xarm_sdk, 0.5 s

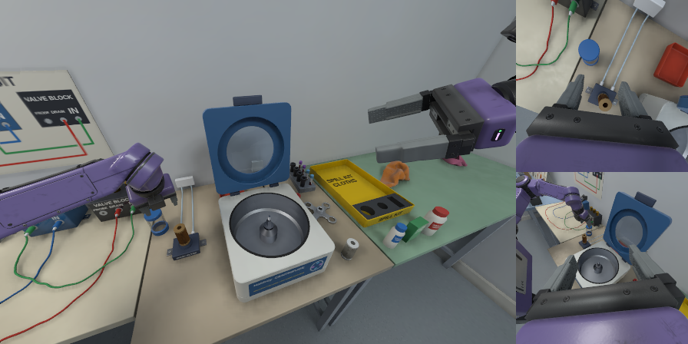R 404 -220 443, 40 82 -41, 91 -31 28, 94. L 515 271 178, 37 22 -90, 52 -85 0, 63. Base. Camera 138 -4 554, 82 -3 -57, -4 -100 0
right.set_servo_cartesian([403.5, -220.1, 443.4, 145.6, -60.6, 102.3])
right.set_gripper_position(850)
left.set_servo_cartesian([514.6, 270.7, 177.6, 179.9, -25.5, 31.6])
left.set_gripper_position(570)
base.move(0.0, 0.0, 0.0)

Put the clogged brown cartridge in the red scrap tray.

right.set_servo_cartesian([403.6, -220.0, 443.5, 145.5, -60.5, 102.3])
left.set_servo_cartesian([458.0, 212.6, 129.3, 179.5, -45.5, 31.2])
